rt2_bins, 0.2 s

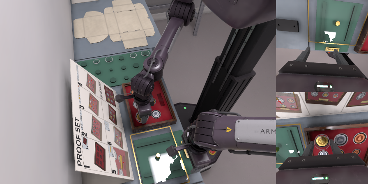R 391 58 48, 0 0 -100, -14 -99 0, 55. L 314 308 99, 0 -1 -100, -15 -99 1, 81. Base. Camera 562 462 822, -21 -55 -81, -93 37 -1

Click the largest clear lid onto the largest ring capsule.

0 128 128 125 128 128 128 148 128 128 128 128 128 128 67 128 128 128
